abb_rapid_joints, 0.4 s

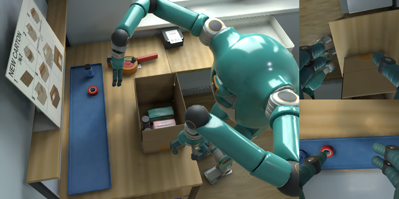R joints 110 80 -74 101 93 -87 -28, 552 -292 222, 20 -5 -98, 26 97 0, 69, tips 0 -44 146, 12 42 147, -12 43 147. L joints 117 76 -68 111 -70 99 36, 449 208 274, 1 1 -100, 88 -47 0, 72, tips 0 46 146, 12 -44 146, -12 -44 147. Torso joints 411. Base. Camera 726 508 1144, -23 -54 -81, -91 42 -2
T_ROB_R: MoveAbsJ [110.5,79.9,-73.9,101.0,92.7,-87.4,-28.2], vmax, fine, tool0;
T_ROB_R: g_MoveTo 69.0;
T_ROB_R: Set_thumb [0.0,-43.6,145.9];
T_ROB_R: Set_index [11.5,42.5,146.9];
T_ROB_R: Set_middle [-11.5,42.6,146.9];
T_ROB_L: MoveAbsJ [117.5,76.2,-68.5,111.2,-70.5,99.4,35.8], vmax, fine, tool0;
T_ROB_L: g_MoveTo 72.5;
T_ROB_L: Set_thumb [0.0,45.6,145.8];
T_ROB_L: Set_index [11.5,-43.9,146.4];
T_ROB_L: Set_middle [-11.5,-44.1,146.8];
Set_torso [410.9];
Set_base [0.0,0.0,0.0];

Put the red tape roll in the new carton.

T_ROB_R: MoveAbsJ [103.5,79.8,-77.4,88.7,89.7,-77.5,-42.0], vmax, fine, tool0;
T_ROB_R: g_MoveTo 69.3;
T_ROB_R: Set_thumb [0.0,-43.8,145.9];
T_ROB_R: Set_index [11.5,42.8,146.9];
T_ROB_R: Set_middle [-11.5,43.0,146.9];
T_ROB_L: MoveAbsJ [117.4,76.2,-68.5,111.1,-70.5,99.4,35.7], vmax, fine, tool0;
T_ROB_L: g_MoveTo 72.6;
T_ROB_L: Set_thumb [0.0,46.1,145.0];
T_ROB_L: Set_index [11.5,-43.9,146.5];
T_ROB_L: Set_middle [-11.5,-44.0,146.8];
Set_base [0.0,0.2,0.0];
